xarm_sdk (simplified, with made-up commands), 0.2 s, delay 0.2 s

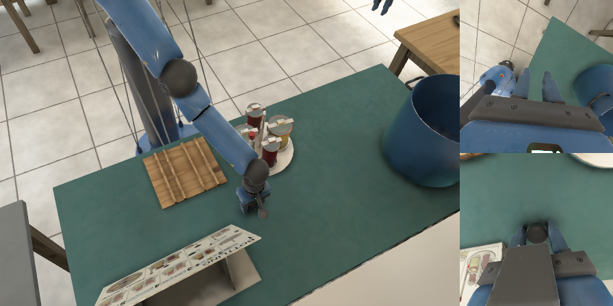R 565 -243 19, 0 1 -100, 49 87 1, 48. L 590 567 307, 0 0 -100, 97 -25 0, 28. Base. Camera 765 -653 1013, -32 45 -83, 82 57 0
right.set_servo_cartesian([564.7, -242.5, 19.3, 179.6, -0.2, 150.4])
right.set_gripper_position(432)
left.set_servo_cartesian([589.5, 567.5, 306.7, -179.9, -0.2, 75.8])
left.set_gripper_position(252)
base.move(0.0, 0.0, 0.0)

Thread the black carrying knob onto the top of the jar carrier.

right.set_servo_cartesian([564.7, -242.4, 19.7, 179.7, -0.2, 150.4])
right.set_gripper_position(0)
left.set_servo_cartesian([589.4, 567.5, 306.8, -179.9, -0.2, 75.8])
base.move(-0.1, 0.1, 0.0)
